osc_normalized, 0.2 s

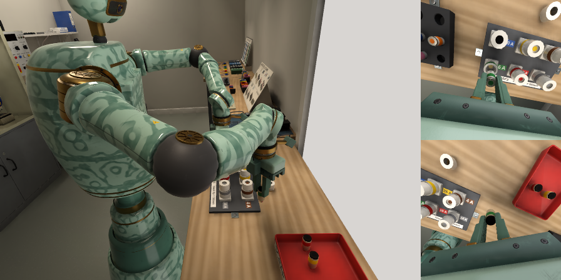R 440 -284 134, 1 0 -100, 43 -90 0, 20. L 395 1 109, 0 0 -100, -21 -98 0, 19. Base. Camera 234 -763 563, 13 88 -46, 98 -18 -6

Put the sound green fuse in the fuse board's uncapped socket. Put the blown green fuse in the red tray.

[0.048, -0.286, 0.003, 0.008, 0.000, -0.067, 1.00, -0.002, -0.005, -0.018, 0.000, 0.000, 0.000, 0.99, 0.000, 0.000, 0.000]
